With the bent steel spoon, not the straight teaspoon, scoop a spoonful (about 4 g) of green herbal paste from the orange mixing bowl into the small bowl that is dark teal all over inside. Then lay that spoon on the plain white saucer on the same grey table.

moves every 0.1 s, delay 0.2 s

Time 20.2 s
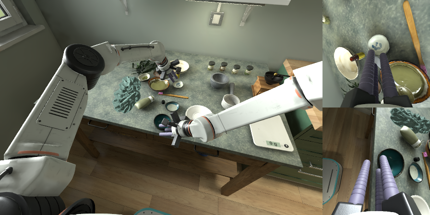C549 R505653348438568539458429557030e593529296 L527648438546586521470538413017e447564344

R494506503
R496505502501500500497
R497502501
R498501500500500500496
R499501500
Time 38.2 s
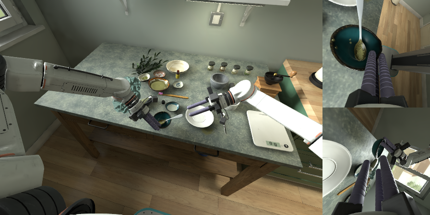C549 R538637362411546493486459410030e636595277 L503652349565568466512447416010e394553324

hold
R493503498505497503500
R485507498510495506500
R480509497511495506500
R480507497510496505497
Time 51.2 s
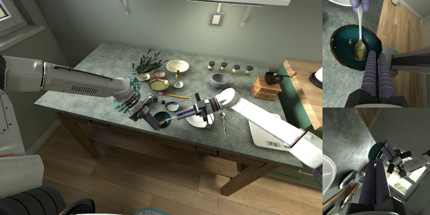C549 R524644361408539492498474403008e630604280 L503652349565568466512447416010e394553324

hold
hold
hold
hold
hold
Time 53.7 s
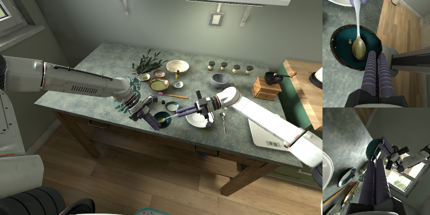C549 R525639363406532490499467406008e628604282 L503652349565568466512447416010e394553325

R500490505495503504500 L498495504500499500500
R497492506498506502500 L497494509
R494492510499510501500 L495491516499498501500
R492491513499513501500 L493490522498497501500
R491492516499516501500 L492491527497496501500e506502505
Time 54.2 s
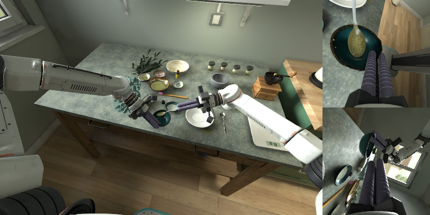C549 R525634367403524491498457410008e627605283 L502650352565568467513447416010e394552324

R490493518500518502500 L491491529497496501500e508504507
R489493519500518502500 L491492530497496502500e510503508
R489493520499518501500 L491492530498496502500
R489493521499519501500 L491493531498496501500
R488494520500519500500 L491494530497495501500
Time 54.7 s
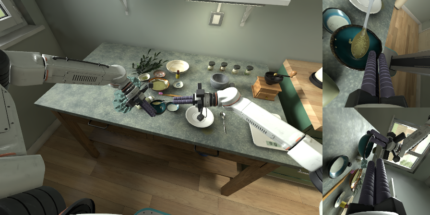C549 R519630376404521519473455415008e629608279 L497645367565568467520443421010e397552326

R487496521500518500500 L491496530497495501500
R487498521499518501500 L491497530498496502500
R488499519499517501500 L492498527498497502500
R488499517500515500500 L494497524498497501500e514510510
R489498516500514500500 L494498522498496501500e512511509
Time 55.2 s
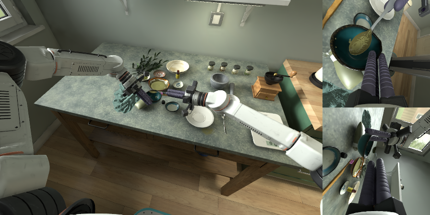C549 R512628389416521549447453429008e629604281 L492643384566568468527439426010e404553331

R490499516500513500500e481452527 L493498522499496501500e513510509
R491500518499514500500e474458527 L493497523499497501500
R490502519499515500500e469466526 L493499523498497501500
R490503520499515500500e467474524 L494501523498496501500
R491505517499512500500e466479521 L494503520499497501500
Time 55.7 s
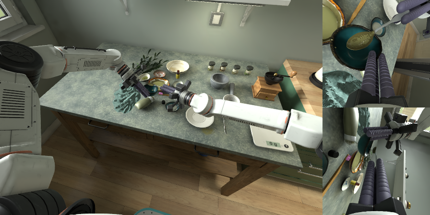C549 R506628399431520569431451446008e621582294 L488643398567568469533436430010e410557335

R493502513500509500500e468474517 L496500515499498501500
R501501512499508499500e466462514 L499499508
R513503515497507498500e460452512 L500499501
R519504518497506497500e455451509
R520506518497505497500e449458507 L500498498
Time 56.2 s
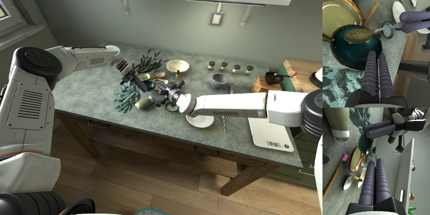C550 R502630408447522582422451462008e604566304 L485644408567568470537434434010e418563338

R516507514497504498500e452470505
R511505509498504499500e463483503
R506503504e478494502
hold
hold
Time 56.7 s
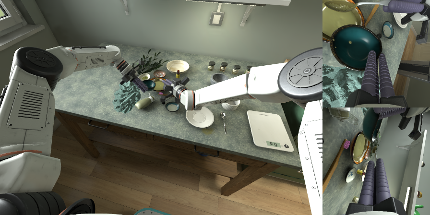C549 R511634417454527585417452471008e582546307 L485644408567568470537435434010e418563339

hold
R500500498
hold
hold
L501498497
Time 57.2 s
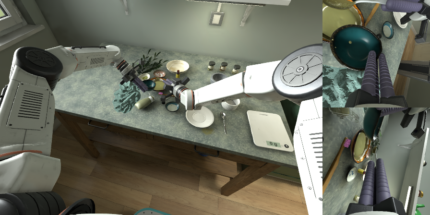C549 R512634417455527585417452472008e580545307 L485644408567568470537435434010e418563339

hold
hold
R503500499502495494500
R505503500504491489500
R507505500505489487500
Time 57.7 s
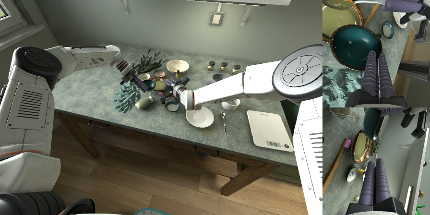C549 R512634417455527585417452472008e580545307 L485644408567568470537435434010e417562338

R507508498505489486500
R506510497505490486500
R505511496504492488500 L500498498
R504513496502496491500
R502513497501498494500
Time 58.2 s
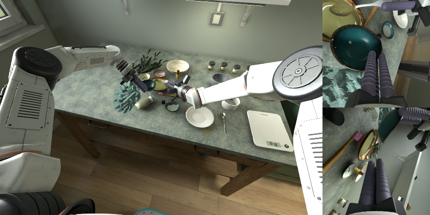C549 R514639417447533578415476452008e580546307 L485644408567568470537435434010e417562338

R500512499501499497500
R499509501
R498506502502500501500
R498503503
R497502503502501502500
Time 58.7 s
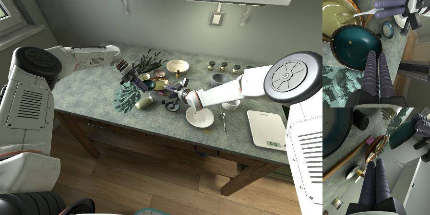C549 R515646417446536576416486448008e578549308 L485644408567568470537435434010e417562338

R497500503
R497499503502500501500
R498497503502500501500
R499491500506500504500
R500483497512500508500e511515501
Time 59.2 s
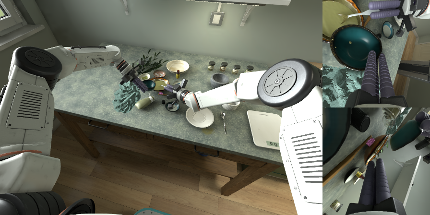C549 R513647420446532578416486448008e577554310 L485644408567568470537435434010e417562338

R500477493515500510500e516518501
R497475488515500510500e517517500
R492477481512500508500e513510499
R485483474507499505500e506502499
R482488474
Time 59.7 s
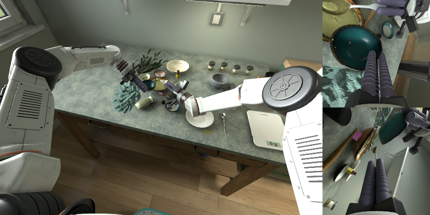C550 R512639418444510582418486445008e583559310 L485644408567568470537435434010e417562338

R481495477501500501500e503503500
R486499483501500501500e507510500
R493501489e506510500
R497500494e503506500
hold
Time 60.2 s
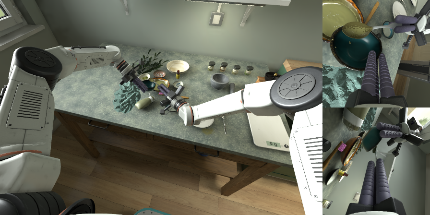C549 R504634407443502582418485444008e587559309 L485644408567568470537435434010e418563339

hold
hold
hold
hold
hold
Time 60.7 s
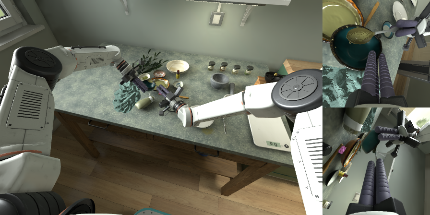C549 R502635405443501582419485444008e588560309 L485644408567568470537435434010e417562339

R506493505495500497500
R511488513490500493500
R517487518488500491500
R521492520487500491500
R522502517487500491500
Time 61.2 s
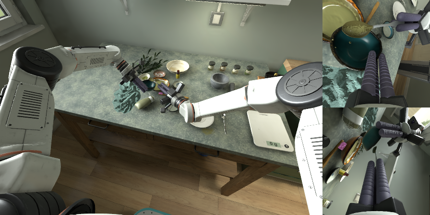C550 R505632408443510582418485445008e587553308 L485644408567568470537435434010e417562338

R520513511488500492500
R514522504492500494500
R509528500495501496500
R505525498
R501518498500500500500
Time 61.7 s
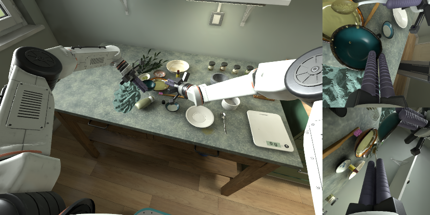C549 R515638416446536576416486448008e584547307 L485644408567568470537435434010e417562338

R499512499502500501500
R499507501503500502500e497516505
R498503503503500502500
R496502504502500502500
R496501505502500501500
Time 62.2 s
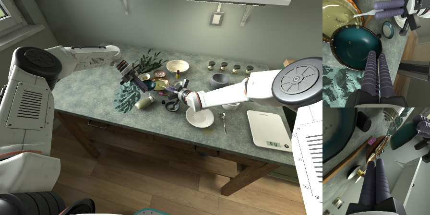C549 R515647417446535577416486448008e584554309 L485644408567568470537435434010e417563338

R496500505502500501500
R497498504502500501500
R497494502502500501500
R496476498502500502500
R495458494502500502500
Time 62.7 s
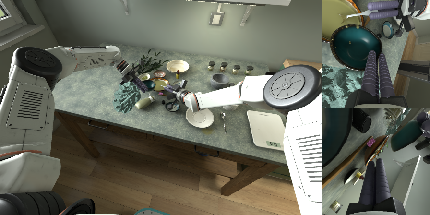C550 R513648420446532578416486447008e583558310 L485644408567568470537435434010e417563338

R491455485
R485463475501500500500
R478478468
R476492466
R484499478e488493499
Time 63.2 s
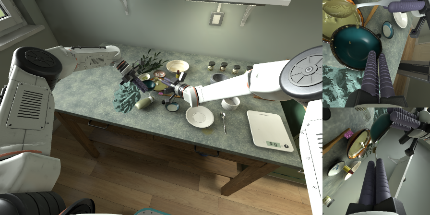C549 R508631415446529579416486447008e582543306 L485644408567568470537435434010e417563339

R495499492
hold
hold
hold
hold
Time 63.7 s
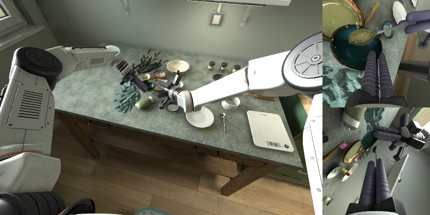C549 R502629406446528579416486447008e578537304 L485644408567568470537435434010e418563339

hold
R500498498
hold
R500498499
hold
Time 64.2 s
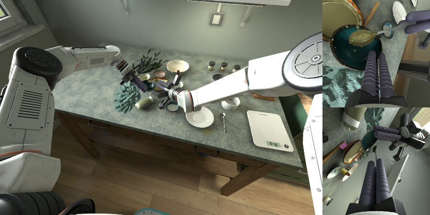C549 R502629406446528579416486447008e578537304 L485644408567568470537435434010e418563339

hold
hold
hold
hold
R507498505499497500500
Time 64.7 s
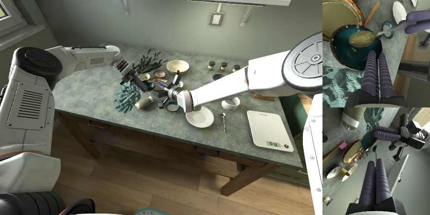C549 R501629406445528579416486447008e578537304 L485644408567568470537435434010e417563339

R514498512499494500500
R518499515499492500500e518516503
R518500515499492500500e509514503
R517499514499493499500e504512504
R517502513499492499500e499513505
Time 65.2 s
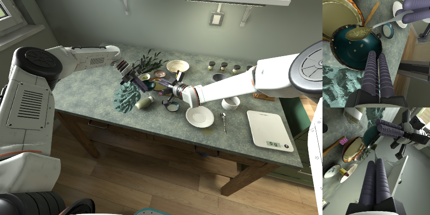C549 R507629412439530573421485440008e584541305 L485644408567568470537435434010e417563338

R520507513500491499500e494517508
R521512512500490499500e493524510
R519517510500489500500e498533510
R517522507499489500500e498539510
R513524504500491500500e496541510
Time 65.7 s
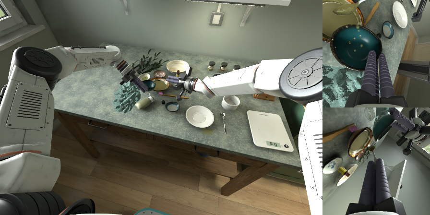C549 R516632419429532563431486429008e584547307 L485644408567568470537435434010e417562339

R508523502500492500500e496542508
R503519500501495501500e497536505
R501513499
R500506498501501501500
hold
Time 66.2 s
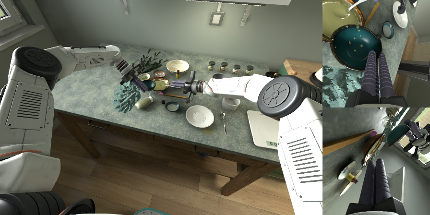C550 R522644422419532550444485419008e583566311 L485644408567568470537435434010e417562338

hold
hold
hold
hold
hold
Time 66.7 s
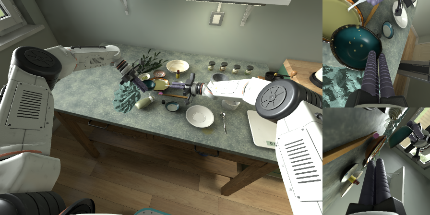C549 R522646422420531551443485419008e583567311 L485644408567568470537435434010e417562338

hold
hold
hold
hold
hold
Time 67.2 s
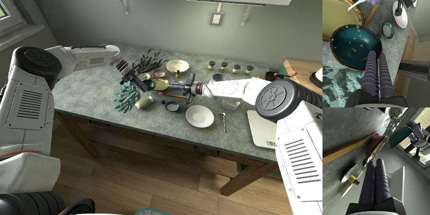C550 R522646422420531551443485419008e583567311 L485644408567568470537435434010e417562338

hold
hold
hold
hold
hold
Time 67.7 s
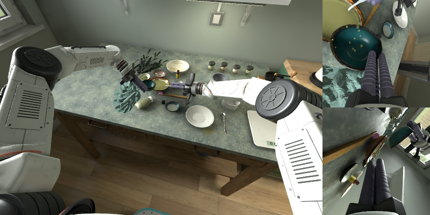C550 R522646422420531551443485419008e583567311 L485644408567568470537435434010e417562338

hold
hold
hold
hold
hold
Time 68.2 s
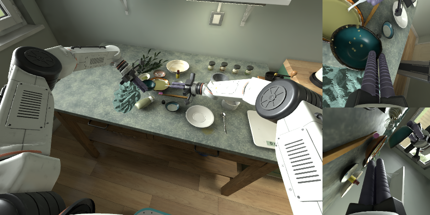C550 R522646422420531551443485419008e583567311 L485644408567568470537435434010e417562338

hold
hold
hold
hold
hold
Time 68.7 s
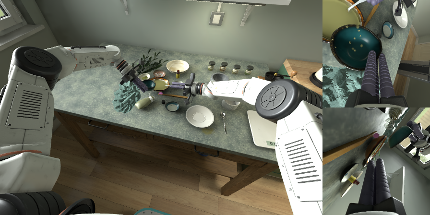C550 R522646422420531551443485419008e583567311 L485644408567568470537435434010e417562338

hold
hold
hold
hold
hold
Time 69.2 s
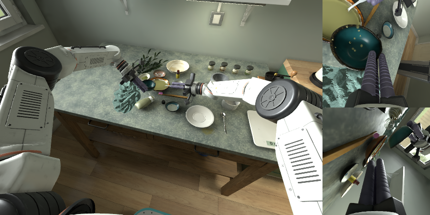C550 R522646422420531551443485419008e583567311 L485644408567568470537435434010e417562338

hold
hold
hold
hold
hold
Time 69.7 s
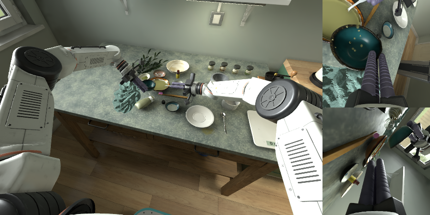C550 R522646422420531551443485419008e583567311 L485644408567568470537435434010e417562338

hold
hold
hold
hold
hold
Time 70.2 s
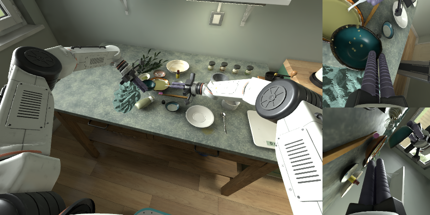C550 R522646422420531551443485419008e583567311 L485644408567568470537435434010e417562338

hold
hold
hold
hold
hold
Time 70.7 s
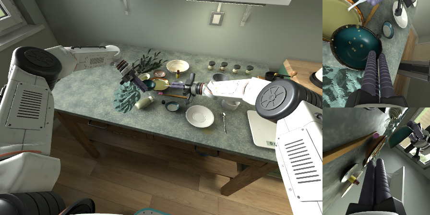C550 R522646422420531551443485419008e583567311 L485644408567568470537435434010e417562338

hold
hold
hold
hold
hold
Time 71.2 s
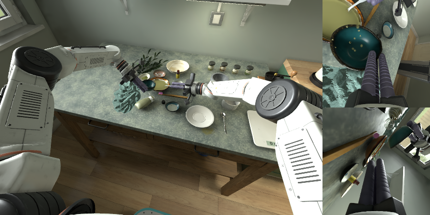C550 R522646422420531551443485419008e583567311 L485644408567568470537435434010e417562338

hold
hold
hold
hold
hold
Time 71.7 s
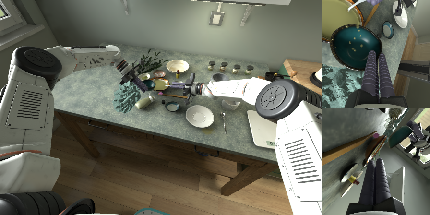C550 R522646422420531551443485419008e583567311 L485644408567568470537435434010e417562338

hold
hold
hold
hold
hold
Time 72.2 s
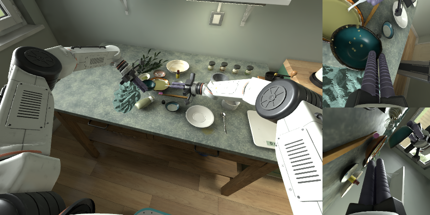C550 R522646422420531551443485419008e583567311 L485644408567568470537435434010e417562338

hold
hold
hold
hold
hold
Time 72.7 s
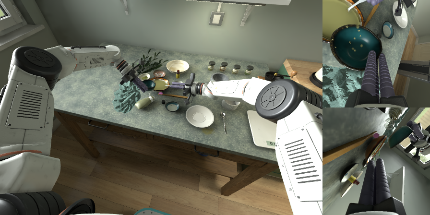C550 R522646422420531551443485419008e583567311 L485644408567568470537435434010e417562338

hold
hold
hold
hold
hold
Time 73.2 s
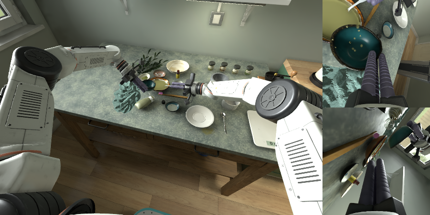C550 R522646422420531551443485419008e583567311 L485644408567568470537435434010e417562338

hold
hold
hold
hold
hold
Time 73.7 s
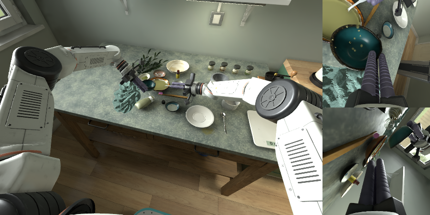C550 R522646422420531551443485419008e583567311 L485644408567568470537435434010e417562338

hold
hold
hold
hold
hold
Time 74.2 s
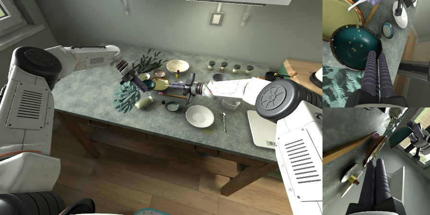C550 R522646422420531551443485419008e583567311 L485644408567568470537435434010e417562338

hold
hold
hold
hold
hold
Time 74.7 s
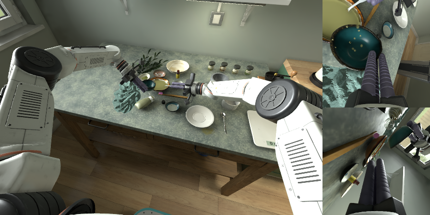C550 R522646422420531551443485419008e583567311 L485644408567568470537435434010e417562338

hold
hold
hold
hold
hold
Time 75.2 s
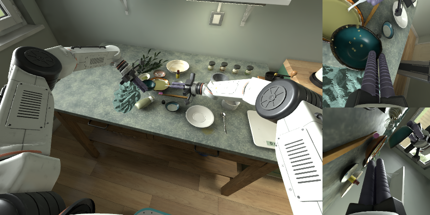C550 R522646422420531551443485419008e583567311 L485644408567568470537435434010e417562338

hold
hold
hold
hold
hold
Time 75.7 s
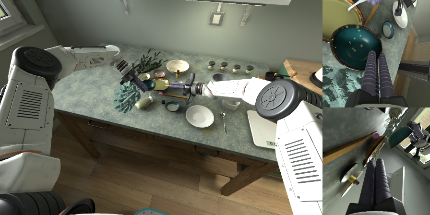C550 R522646422420531551443485419008e583567311 L485644408567568470537435434010e417562338

hold
hold
hold
hold
hold
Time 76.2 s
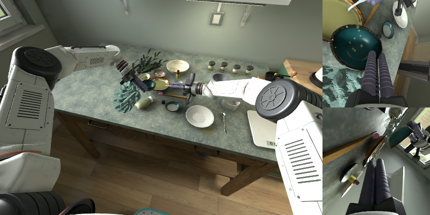C550 R522646422420531551443485419008e583567311 L485644408567568470537435434010e417562338

hold
hold
hold
hold
hold
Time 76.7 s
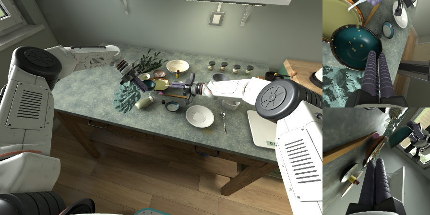C550 R522646422420531551443485419008e583567311 L485644408567568470537435434010e417562338

hold
hold
hold
hold
hold
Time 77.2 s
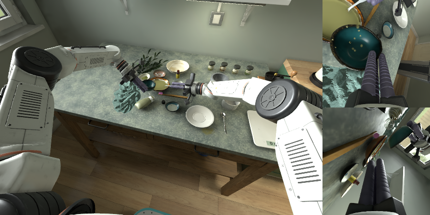C550 R522646422420531551443485419008e583567311 L485644408567568470537435434010e417562338

R501494499496501502500
R500491500492502504518
R497492504490503505500
R494497508490503505522
R493502509491503504500
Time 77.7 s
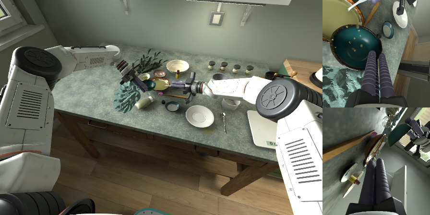C550 R522645423419531550442479421008e583566311 L485644408567568470537435434010e417562338

R492506507493502503500
R496504503
R499500499499501501500
hold
hold
